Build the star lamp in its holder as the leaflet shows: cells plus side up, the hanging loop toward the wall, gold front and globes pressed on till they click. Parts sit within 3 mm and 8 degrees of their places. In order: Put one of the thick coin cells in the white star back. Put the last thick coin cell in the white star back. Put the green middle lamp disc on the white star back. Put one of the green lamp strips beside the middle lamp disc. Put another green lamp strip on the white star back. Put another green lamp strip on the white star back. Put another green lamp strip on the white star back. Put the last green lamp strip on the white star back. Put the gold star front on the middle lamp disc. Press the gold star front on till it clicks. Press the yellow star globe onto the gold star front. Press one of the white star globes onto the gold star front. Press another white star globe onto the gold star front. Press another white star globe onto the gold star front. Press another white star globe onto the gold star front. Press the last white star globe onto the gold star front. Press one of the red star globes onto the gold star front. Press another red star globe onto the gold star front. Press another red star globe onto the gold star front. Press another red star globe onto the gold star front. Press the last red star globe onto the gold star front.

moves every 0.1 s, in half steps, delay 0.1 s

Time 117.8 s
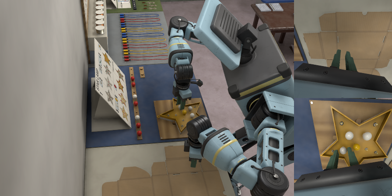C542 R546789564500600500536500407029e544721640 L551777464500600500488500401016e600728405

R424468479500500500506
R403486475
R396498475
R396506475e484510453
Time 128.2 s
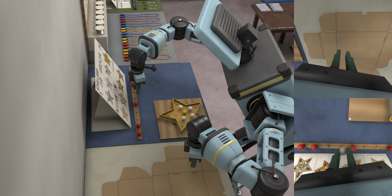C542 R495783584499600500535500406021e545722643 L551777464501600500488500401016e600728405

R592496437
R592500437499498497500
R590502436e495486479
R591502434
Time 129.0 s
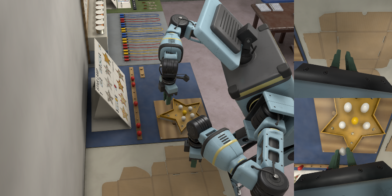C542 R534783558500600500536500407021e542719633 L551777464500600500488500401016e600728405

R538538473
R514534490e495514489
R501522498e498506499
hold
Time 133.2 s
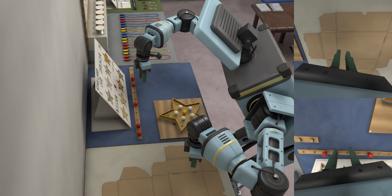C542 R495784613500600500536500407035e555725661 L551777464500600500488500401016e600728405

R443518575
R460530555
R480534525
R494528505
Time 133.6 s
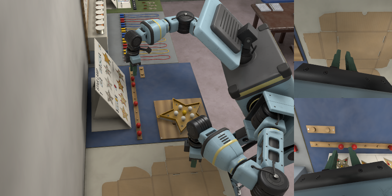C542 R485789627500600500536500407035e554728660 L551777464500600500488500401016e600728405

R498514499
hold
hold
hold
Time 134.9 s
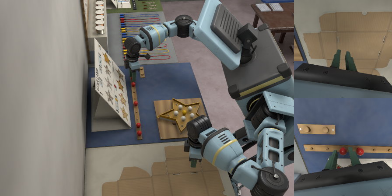C542 R485798627500600500535500406035e553732660 L551777464500600500488500401016e600728405

hold
hold
R500496500
R501472498e502480501
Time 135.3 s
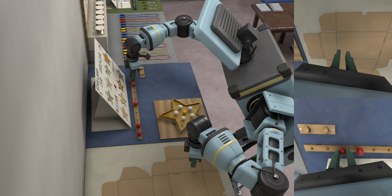C542 R485798627500600500535500406021e553732660 L551777464500600500488500401016e600728405

R505444496e505468503
R520424485e514460512
R540424470
R566452450
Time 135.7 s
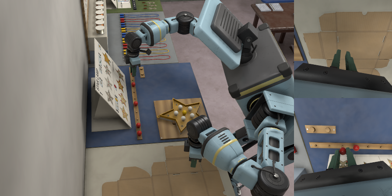C542 R488786625499600500535500406021e556724662 L551777464500600500488500401016e600728405

R581478439
R590496433
R590500433e515492513
R591502431e510490510
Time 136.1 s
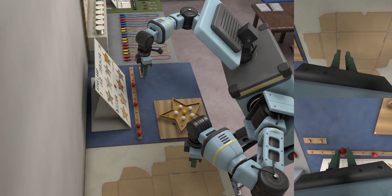C542 R505781612499600500535501406021e560722667 L551777464501600500488500401016e600728405

R591502431e503492502
R591500431e496494495
R588500432e489492485
R589502430e483488479
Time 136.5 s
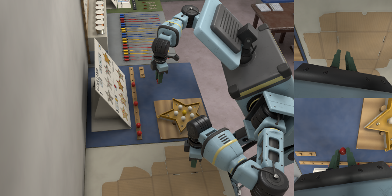C542 R525781598499600500535501406021e559720666 L551777464500600500488500401016e600728405

R591502431
R591500431
R591502431
R589502430e464482443
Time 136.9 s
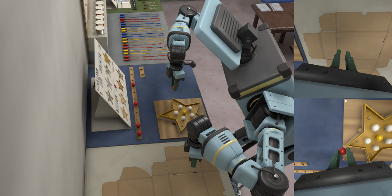C542 R544781584499600500535501406021e553718658 L551777464501600500488500401016e600728405

R587504434
R580516441
R567530449498498499500
R539538468
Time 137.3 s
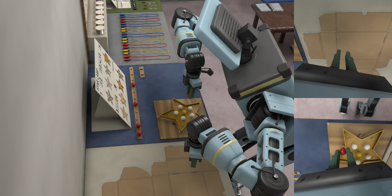C542 R562784570499600500535501406021e546717643 L551777464501600500488500401016e600728405

R512536489
R503522499
hold
R500500500
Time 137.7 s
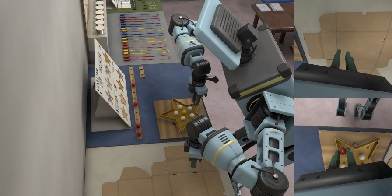C542 R566790568500600500536500407021e544720640 L551777464501600500488500401016e600728405

hold
hold
R497508501
R497516501
R500518500
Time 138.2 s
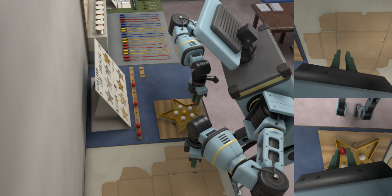C542 R566791568500600500536500407021e544721641 L551777464500600500488500401016e600728405

R500516500
R500514500
R500514500
R500516500
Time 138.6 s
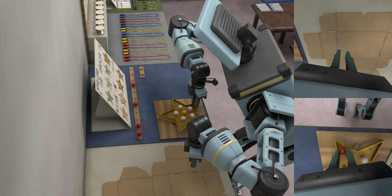C542 R566793568500600500536500407021e544723640 L551777464500600500488500401016e600728405

R500520500
R498520499
hold
R498510499
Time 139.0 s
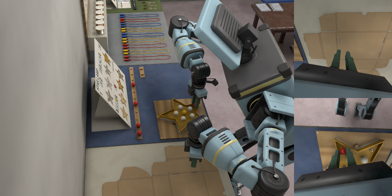C542 R566794568499600500536500407021e544723640 L551777464500600500488500401016e600728405

R500502500
R500500500e501492498
hold
hold
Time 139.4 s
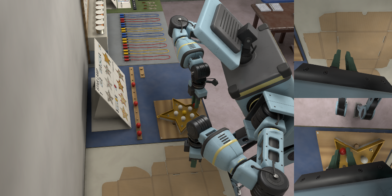C542 R566794568500600500536500407021e544722640 L551777464500600500488500401016e600728405

hold
R498500499500500500510
R500500500500500500508
R500500500
hold
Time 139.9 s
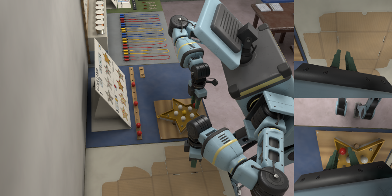C542 R566794568499600500536500407029e544722640 L551777464501600500488500401016e600728405

R500496500
R498474499
R492450497
R463450484
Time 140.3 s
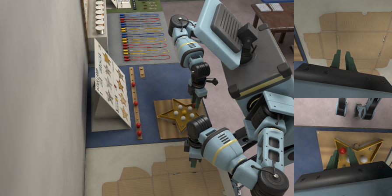C542 R565790568500600500536500407029e544719641 L551777464501600500488500401016e600728405

R428466470500500500506
R408484461
R402498459e488504468
R400502458500500500500e486508461
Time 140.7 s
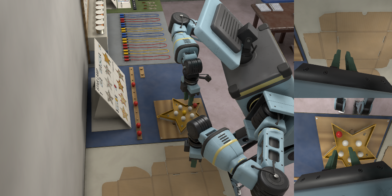C542 R550784561500600500536500407035e543718636 L551777464500600500488500401016e600728405

R400502458e486506457
R397502459
R399504460
R400502458
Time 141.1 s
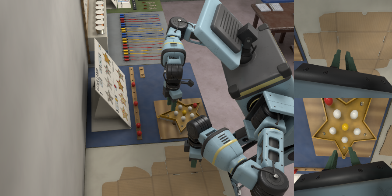C542 R528784552501600500536500407035e540720626 L551777464501600500488500401016e600728405

R399502457
R399504457e492510427
R400506458
R408516461
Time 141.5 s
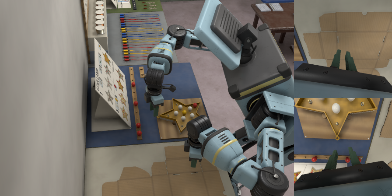C542 R507785542501600500536500407035e538723610 L551777464500600500488500401016e600728405

R425528468500500500500
R455534481
R483534493
R496522499
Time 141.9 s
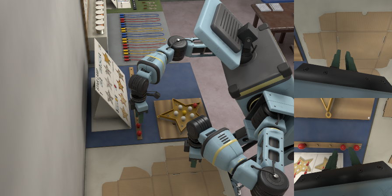C542 R494790537501600500536500407035e539730598 L551777464501600500488500401016e600728405

hold
hold
R498516499
R497528501499502502500
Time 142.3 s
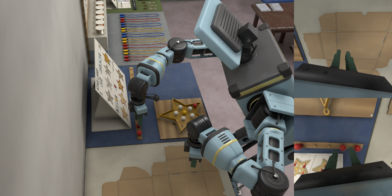C542 R494792537501600500536500407035e539731598 L551777464500600500488500401016e600728405

R500532500
R500526500
R501516498
hold
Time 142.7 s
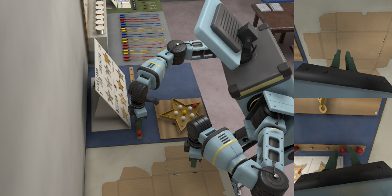C542 R494798536500600500535500406035e539734598 L551777464500600500488500401016e600728405

hold
R499500502500500500475
hold
hold
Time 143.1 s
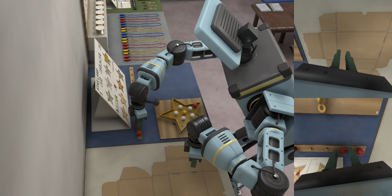C542 R494799537500600500535500406024e539734598 L551777464500600500488500401016e600728405

hold
R500494500
R500472500
R504446501e500460507
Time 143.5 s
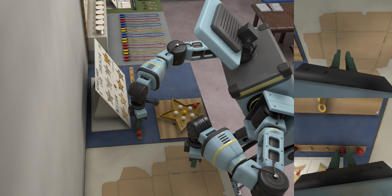C542 R494798537500600500535500406021e539733599 L551777464501600500488500401016e600728405

R526426501500502500500e500446524
R553422505
R579446508500502500500
R600478510500504500500
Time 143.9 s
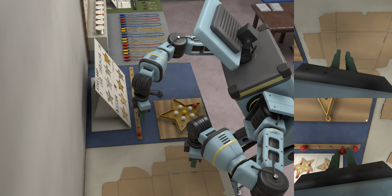C542 R501783537499600499534500406021e539722607 L551777464500600500488500401016e600728405

R610498510501504498500e500484549
R612502509e504482539
R612502509499502497500e504484529
R612502509501504498500e505484525
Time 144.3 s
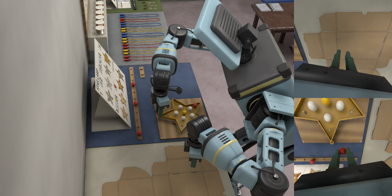C542 R524782540499600500532500405021e539719616 L551777464501600500488500401016e600728405

R612502509
R612502509501502498500
R610502510499504497500
R610504510e502490494
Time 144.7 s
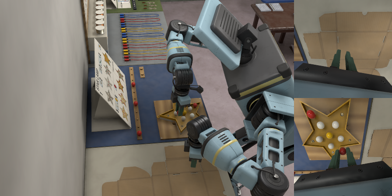C542 R548782542499600500530501405021e540716618 L551777464501600500488500401016e600728405

R599518508e500496483
R583532506500502500500e497506476
R548540504e495516482
R518534502e496518492
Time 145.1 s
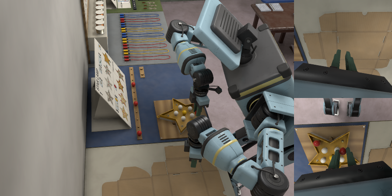C542 R567786544499600500528500404021e540716614 L551777464500600500488500401016e600728405

R504522501e497514498
Re499504497
hold
R498500499
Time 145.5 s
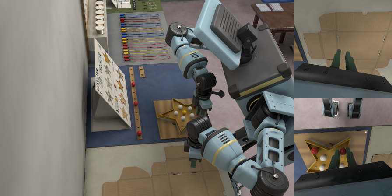C542 R568790545499600500528500404021e539718614 L551777464501600500488500401016e600728405

hold
R499506502
R499512502
R499516502
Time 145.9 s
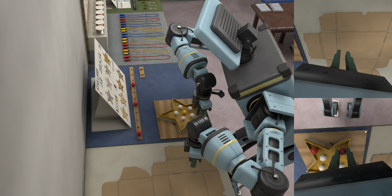C542 R568791545499600500528500404021e539719614 L551777464500600500488500401016e600728405

R498514499
R498514499
R500514500
R500514500
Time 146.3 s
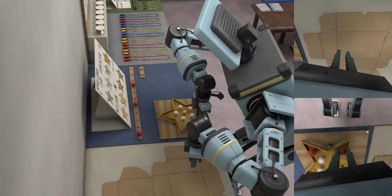C542 R568794545499600500528500404021e539721614 L551777464500600500488500401016e600728405

R500518500
R500518500
R500516500
R500508500
R500500500
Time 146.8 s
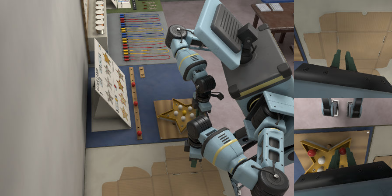C542 R568794545499600500528500404021e539721613 L551777464500600500488500401016e600728405

R500498500
hold
hold
R500498500500500500510
R500498500500500500508
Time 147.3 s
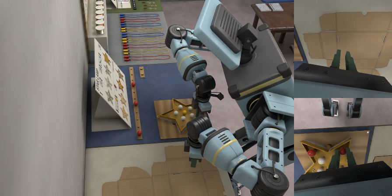C542 R568794545499600500528500404026e539721614 L551777464500600500488500401016e600728405

hold
hold
R499484502
R498456503500502500500
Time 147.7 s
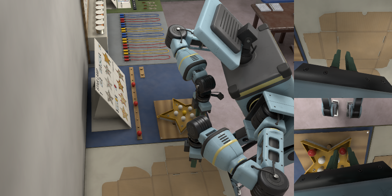C542 R568792545499600500528500404029e539720614 L551777464500600500488500401016e600728405

R480446518500504500500e509464533
R452460542500506500500e513472562
R427478564501508498506
R417494574501508498500
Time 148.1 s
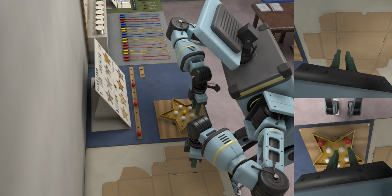C542 R559784553500600500524500403035e541715627 L551777464500600500488500401016e600728405

R415500575500508500500
R415502575500508500500
R415502575500506500500
R413502576502508501500e527508563
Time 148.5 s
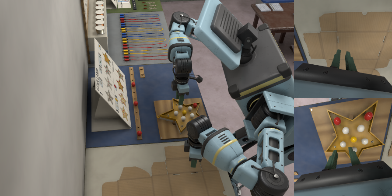C542 R540784568500600499519499402035e546719645 L551777464500600500488500401016e600728405

R413500576502508501500e527500553
R415500575502508501500
R415500575500508500500
R415502575500508500500
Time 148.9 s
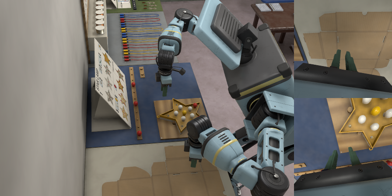C542 R521784585501600500513500401035e551720655 L551777464500600500488500401016e600728405

R415500575502508501500
R415502575502508501500
R415502575500508500500e502506508
R415500575499508502500e500502500
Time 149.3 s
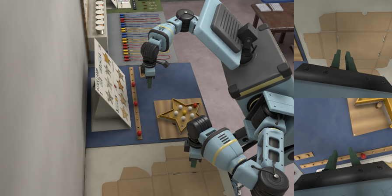C542 R502785600501600500507500400035e553723658 L551777464500600500488500401016e600728405

R418506570501508503500
R424518564502506501500
R446528547502506501500
R472536522
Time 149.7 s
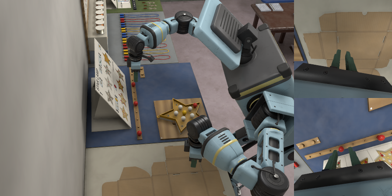C542 R487788614501600500501500400035e551726656 L551777464500600500488500401016e600728405

R492530504
hold
hold
hold
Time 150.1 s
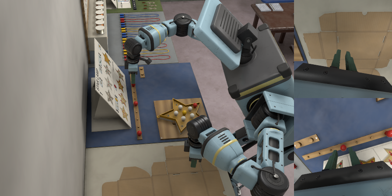C542 R486792614500600500501500400035e550728655 L551777464500600500488500401016e600728405

hold
R500514500
R500528500
R500534500
R498528499
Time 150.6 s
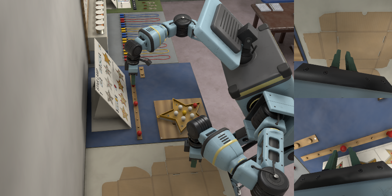C542 R486796615500600500501500400035e550730655 L551777464500600500488500401016e600728405

R500516500
hold
hold
R500500500500500500475
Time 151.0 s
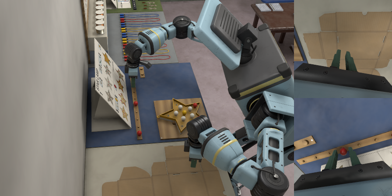C542 R486799615500600500501500400035e550731655 L551777464500600500488500401016e600728405

Re502494501
hold
hold
R500494500
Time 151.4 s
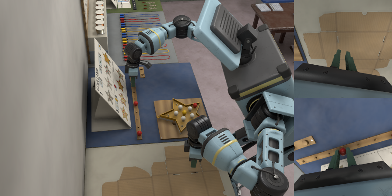C542 R486799614500600500501500400021e550730655 L551777464500600500488500401016e600728405

R500474500500502500500
R502448497500504500500
R516428487500508500500
R537424474500510500500e513458513
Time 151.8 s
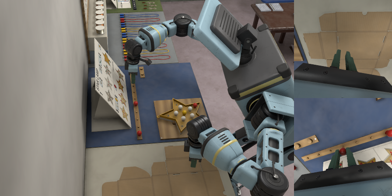C542 R487789613500600500498500400021e551726656 L551777464501600500488500401016e600728405

R558446458500512500500e518464517
R575476444498512499500e514476515
R584494439498512499500
R585498437498512499500
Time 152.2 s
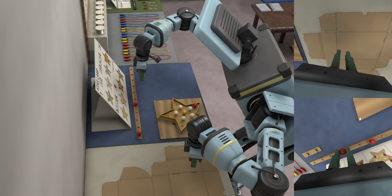C542 R502781603499600500489500401021e554720660 L551777464501600500488500401016e600728405

R586500435499512497500
R586502435499512497500
R584502434500512500500e494488488
R584502434500512500500e489484480
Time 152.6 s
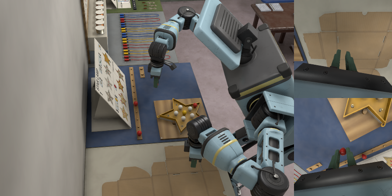C542 R521781589499600500480500402021e554719659 L551777464501600500488500401016e600728405

R585500437499512497500e485484473
R584504439499512497500
R573518443498512499500
R561534454498512499500
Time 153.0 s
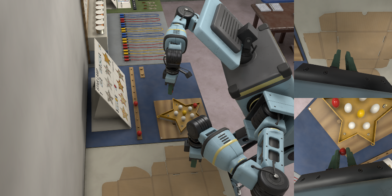C542 R539783576500600500471500404021e550717652 L551777464500600500488500401016e600728405

R534538475
R513534492500504500500
R501520498
hold
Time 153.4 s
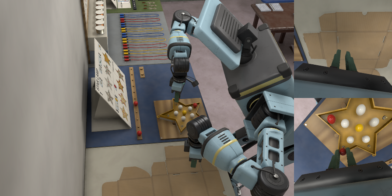C542 R543789573500600500467500406021e548720649 L551777464501600500488500401016e600728405

hold
hold
R500510500
R501518498
R501520498
